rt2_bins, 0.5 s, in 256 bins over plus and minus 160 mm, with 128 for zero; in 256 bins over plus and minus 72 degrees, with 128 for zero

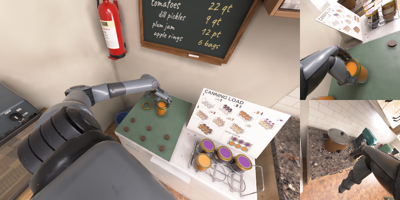R 432 -498 443, 2 -1 -100, 82 -57 2, 96, tips 17 -13 122, 29 106 123, 6 107 125, -18 107 121. L 553 316 114, -1 1 -100, -60 80 2, 64, tips 17 -6 124, 27 -87 125, 6 -88 124, -14 -43 56. Base. Camera 113 52 739, 50 43 -75, 65 -76 0

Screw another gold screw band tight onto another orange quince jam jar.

0 128 128 128 128 128 128 0 128 128 128 128 128 128 128 128 128 128 128 128 129 125 128 128 128 213 123 128 128 128 128 128 128 128 128 128 128 128 128 128 128 128
